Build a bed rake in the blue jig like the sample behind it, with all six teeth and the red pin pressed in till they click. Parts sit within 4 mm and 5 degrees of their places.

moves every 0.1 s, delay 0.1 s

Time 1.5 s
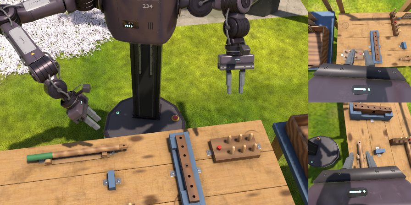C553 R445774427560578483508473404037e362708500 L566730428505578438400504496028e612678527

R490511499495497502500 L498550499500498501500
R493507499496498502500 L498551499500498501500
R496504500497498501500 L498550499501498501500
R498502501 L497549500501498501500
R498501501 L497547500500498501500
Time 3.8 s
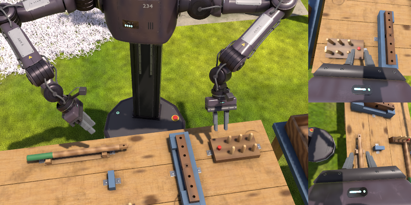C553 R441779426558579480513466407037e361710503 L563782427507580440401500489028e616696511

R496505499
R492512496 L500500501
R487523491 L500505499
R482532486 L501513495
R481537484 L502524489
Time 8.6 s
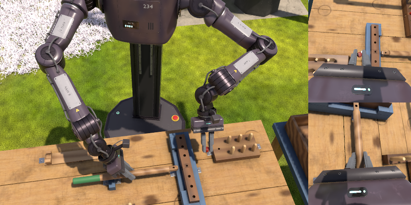C553 R479803389557581485514472405023e406722464 L548781403507580440401500489014e603735490

R502501502
hold
R500500502
hold
hold
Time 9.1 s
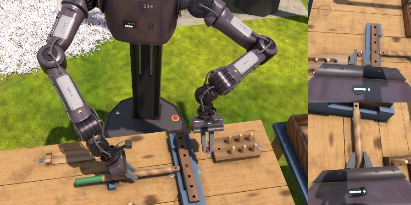C553 R481804389557581485514472405023e408722464 L548781403507580440401500489014e603735490

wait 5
R501498501501500500500
R503498501502500500500
R505498502 L499499501
R506498503 L498499501
R507498503 L492499499
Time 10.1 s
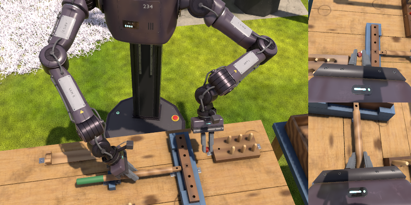C553 R482804389557581486514474404023e410722463 L548781403507580440401500489014e603735490

R508499503 L485501495
R508499503 L477502490
R509499503 L472504487500500499500
R509499503 L472504488
R508499503 L476504491
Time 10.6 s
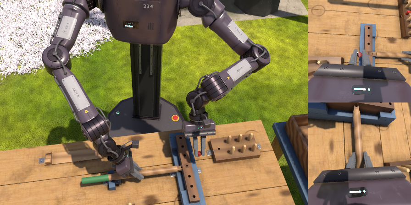C553 R487804390557581486514474404023e412722462 L539783398507580440401500489014e595741482

R508498503 L483505494
R508498503 L489507497
R506499503 L494507499
R504499503 L496507500
L498504501
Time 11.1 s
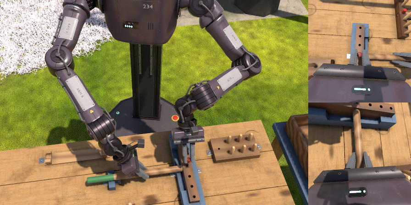C553 R492804390557581486514474404023e415723462 L531787394507580440401501489014e588744477

R501498502 L499502502
hold
hold
L499499501
hold
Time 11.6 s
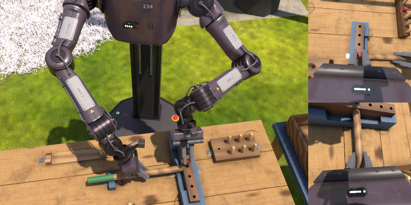C553 R492804390557581486514474404023e415723462 L530789394507580440401501489014e588744478

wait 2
L500500501
L501502501500500501500
L501505501
L500507501
L500510501
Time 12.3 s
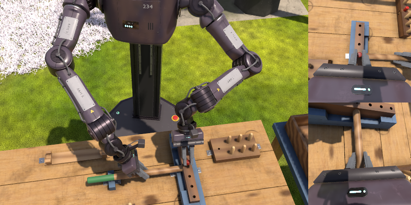C553 R492804390557581486514474404023e415723462 L530791394506580440401500489014e589744479

L500512502
R501499502 L500513502
L500513502
L499514502
L499514502
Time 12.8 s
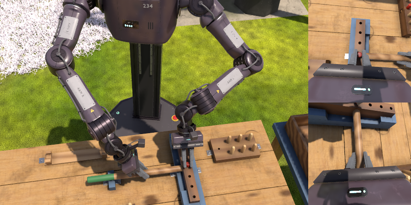C553 R492804390557581486513474404023e415723462 L531795394507579439401500489014e591744480

L500512502
hold
L500507502
L499504502
L499501502
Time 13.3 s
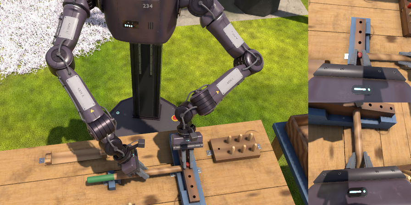C553 R492804390557581486513474404023e415723462 L531796394507579439401500489014e591744481

L499498502
L499497502
hold
hold
L499497502500500500516
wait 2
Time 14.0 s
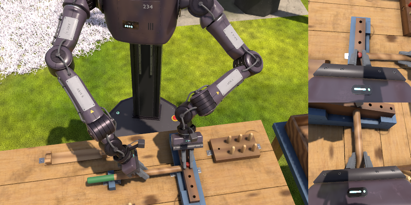C553 R492804390557581486514474404023e415723462 L531796394507580440401500489014e590745480

hold
hold
hold
hold
hold
L500496504
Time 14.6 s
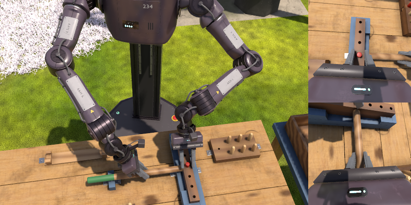C553 R492804390557581486514474404023e415723462 L531796394507580440401500489030e590745480

L499489509
L502480518
L507473528
L519477532e519483509
L534490533500499500500e535471524
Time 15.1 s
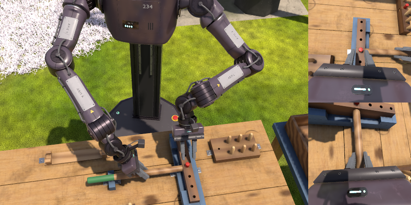C553 R492804390557581486514474404023e415723462 L532788401506580440401500489030e592744482

L544500532e542464539
L546503532e539455545
L545502531e533441544
L544502530
L540502528500499500500
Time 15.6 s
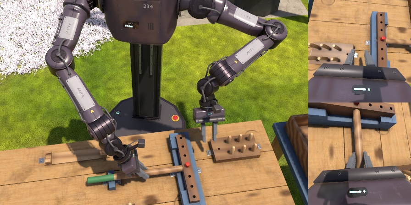C553 R492804390557581486514474404023e415723462 L554787418507580440401500488030e613719502

L534503524
L527503518
L520504513
L513504509
L509503506
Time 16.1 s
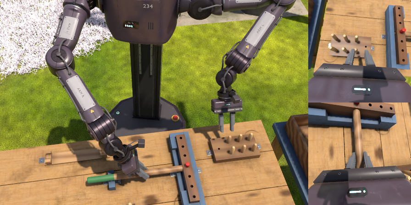C553 R492804390557581486514474404023e415723462 L571789429508580440401500487030e615689514

L505502504
L501501503
hold
hold
hold
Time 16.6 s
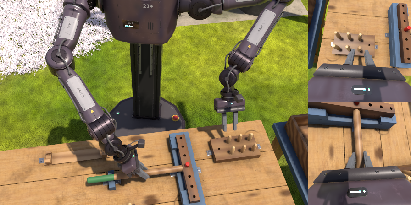C553 R492804390557581486514474404023e415723462 L574790431507580440401500487030e614686514

L500505498
L501512494
L502520489500501499500
L501524487
L501521491
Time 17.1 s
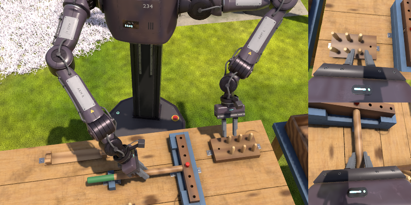C553 R492804390557581486514474404023e415723462 L575797427508580441401501488030e615693512

L501514495
L500507498
hold
hold
L499499501500500500470
hold
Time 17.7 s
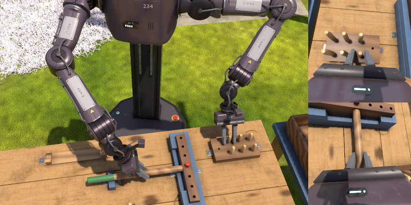C553 R492804390557581486514474404023e415723462 L575803425508580440401501488030e616701510

hold
hold
hold
hold
hold
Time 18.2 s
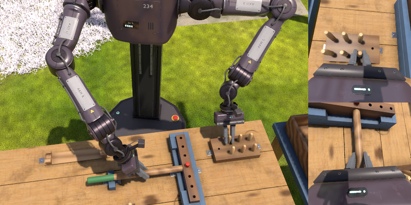C553 R492804390557581486514474404023e415723462 L575803425508580441401501488015e616701510

hold
L500491502
L499480501
L497466497
L493458491
L484466477
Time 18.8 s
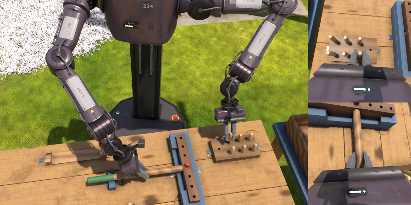C553 R492804390557581486514474404023e415723462 L575795424507580440401500488014e616696512

L476479464
L473491457
L471498456e479571460
L469500456
L468499457
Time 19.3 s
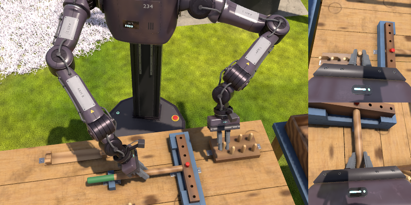C553 R492804390557581486514474404023e415723462 L563785404507580441401500488014e611723499

L468500458
L468500457
L469499457
L471499459
L475500464
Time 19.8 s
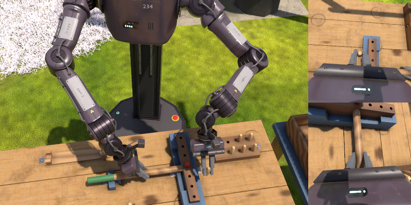C553 R492804390557581486514474404023e415723462 L545785379508580441401501488014e591739477

L480501471
L486504480
L491508488
L496509495
L499506499
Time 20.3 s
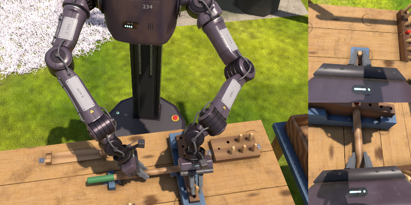C553 R492804390557581486514474404023e415723462 L536787364508580441401501488014e579740466

L500504501
hold
L500499502
hold
hold
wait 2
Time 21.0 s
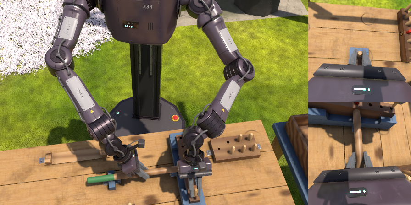C553 R492804390557581486514474404023e415723462 L535790363508580441401501488014e578740466

L501499502
hold
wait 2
L499501501
L499503502500500501500
L499505502
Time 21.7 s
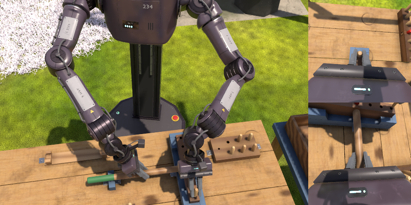C553 R492804390557581486514474404023e415723462 L535790363508580441401501488014e579740466

L499506501
L499507501
L499509502
L499511502
L500513502
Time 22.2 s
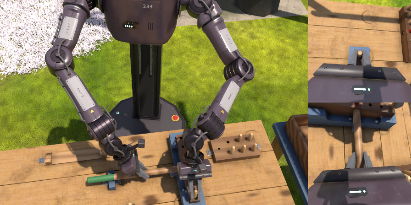C553 R492804390557581486514474404023e415723462 L535794363507580440401500488014e579741467

L500514502
L500515502
L500510502
L500507502
L500504502
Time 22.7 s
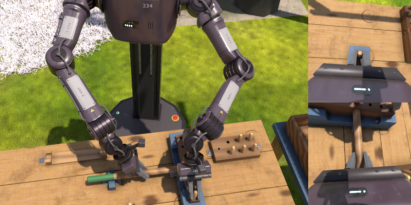C553 R492804390556581486513474404023e415723462 L535795363507579439401500488014e579741467

L499500502
L499499502
hold
L499499502500500500500
hold
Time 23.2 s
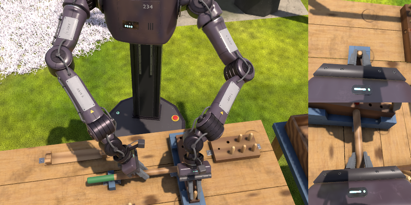C553 R492804390557581486514474404023e415723462 L535795363507580440401500488014e579741467

L499499502500500500516
hold
hold
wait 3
L500498502
L500492506
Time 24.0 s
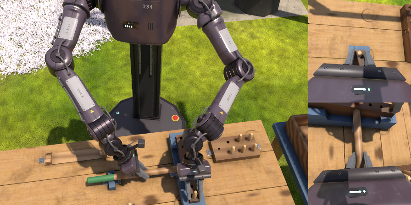C553 R492804390557581486514474404023e415723462 L535795364507580440401500488030e579741467

L500485512
L502476523
L507473533
L519482539
L531495541
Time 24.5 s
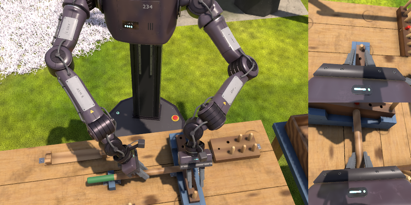C553 R492804390557581486514474404023e415723462 L536786373507580440401500488030e584741471

L536502542
L536503541
L536503541
L536503541
L535503541500499500500
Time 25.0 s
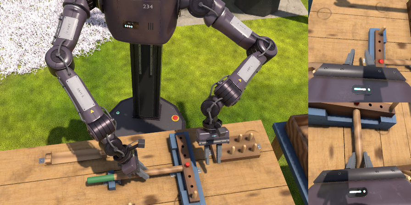C553 R492804390557581486514474404023e415723462 L553786393507580440401500488030e604732491

L533503539
L527502534
L523503528
L518504521
L512505515
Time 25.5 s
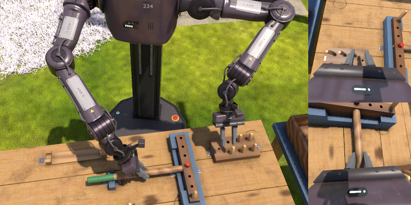C553 R492804390557581486513474404023e415723462 L572788414508580440401500487030e616705509

L508504510
L505502506
L502501504
hold
hold
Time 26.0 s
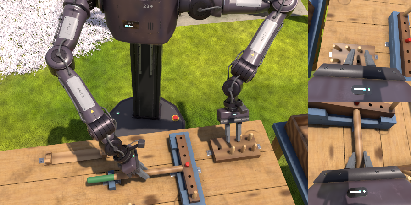C553 R492804390557581486514474404023e415723462 L576790419508580440401500487030e616697511

hold
L501505498
L501512494500501500500
L501520490
L502524487
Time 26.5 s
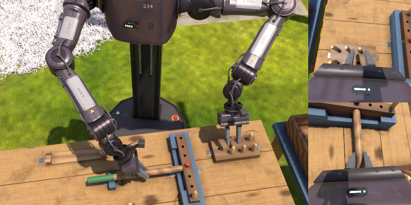C553 R492804390557581486514474404023e415723462 L576794417507580440401500488030e616700510

L501521490
L500514496
L500506499
L500501500
hold
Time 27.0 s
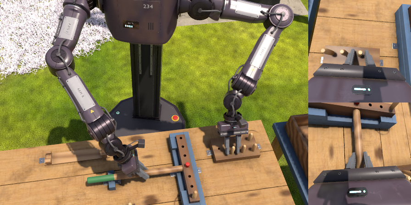C553 R492804390557581486514474404023e415723462 L577803413507580440401500488030e615711508

hold
L500499501500500500469
hold
L499499501
hold
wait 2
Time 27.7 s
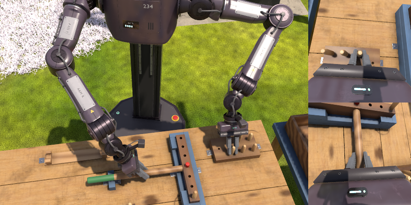C553 R492804390557581486514474404023e415723462 L577803412507580440401500488014e615711508

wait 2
L500491502
L499480501
L496467498
L491459494
L480465484
